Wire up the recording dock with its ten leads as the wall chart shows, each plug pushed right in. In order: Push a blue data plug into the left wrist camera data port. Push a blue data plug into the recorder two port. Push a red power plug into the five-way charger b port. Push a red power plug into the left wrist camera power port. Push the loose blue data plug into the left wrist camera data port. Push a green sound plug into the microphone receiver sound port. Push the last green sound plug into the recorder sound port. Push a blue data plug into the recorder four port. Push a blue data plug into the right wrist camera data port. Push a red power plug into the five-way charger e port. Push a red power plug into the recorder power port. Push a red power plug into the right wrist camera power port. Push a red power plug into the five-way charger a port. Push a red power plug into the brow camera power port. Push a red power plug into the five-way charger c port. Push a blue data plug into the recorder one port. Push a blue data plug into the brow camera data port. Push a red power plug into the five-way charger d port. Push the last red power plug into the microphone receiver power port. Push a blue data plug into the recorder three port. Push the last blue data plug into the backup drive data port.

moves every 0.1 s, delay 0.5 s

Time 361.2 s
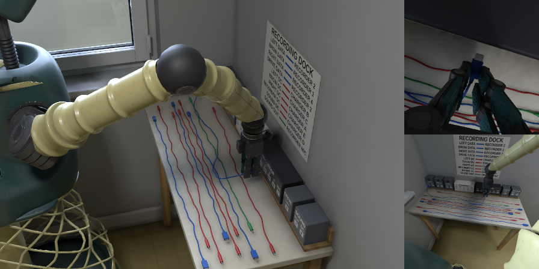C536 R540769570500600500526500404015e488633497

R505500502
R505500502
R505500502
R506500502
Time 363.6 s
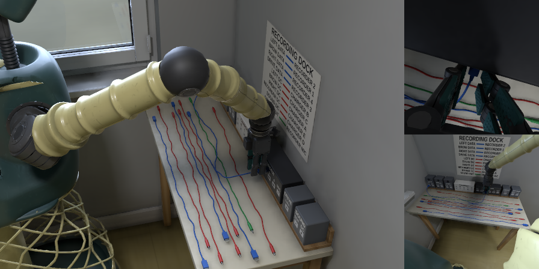C536 R545766572500600500527500404025e489634498

R500499472499518500500e490494489
R500498472499518500500e491495488
R501498472500518500500
R502499472500518500500
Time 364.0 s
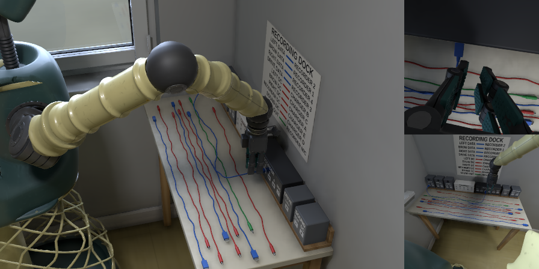C536 R543759563501600501509500400022e483628491

R501500473500518500500
R501499473499518500500
R502499472499518501500e492496492
R503499473500518500500e492497490
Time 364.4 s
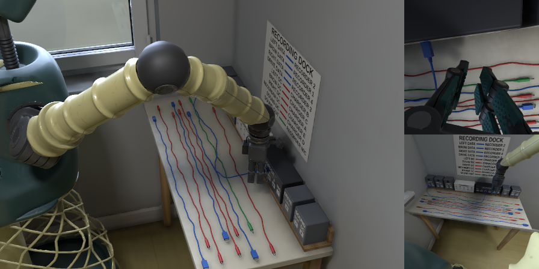C536 R543759551501600500482500402022e478625486

R503500472500518500500e493497492
R503499473499517500500e493495495
R502500474499517500500
R503500473500518500500
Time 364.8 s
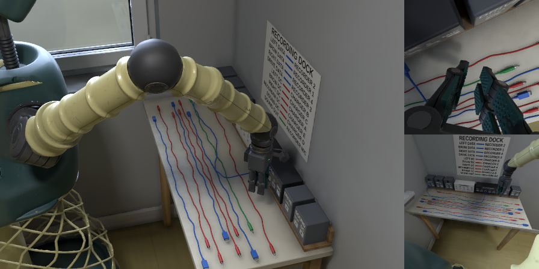C536 R544759538501600500456500410022e474622482

R504500473500518500500
R504500473499518500500e496498496
R504501473499518500500e496499496
R504501473500518500500
